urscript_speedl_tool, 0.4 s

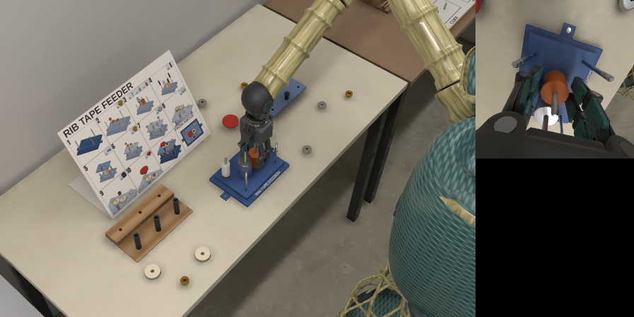R 56 1412 1150, 0 100 0, 76 0 -65, 50. Base. Camera 1486, 0 78 63, 100 0 0

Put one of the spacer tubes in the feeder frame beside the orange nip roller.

speedl(in_tool([0.001, -0.001, -0.047, 0.00, 0.00, 0.00]), a=5)
rq_move(142)
set_base([0.000, 0.000, 0.000])
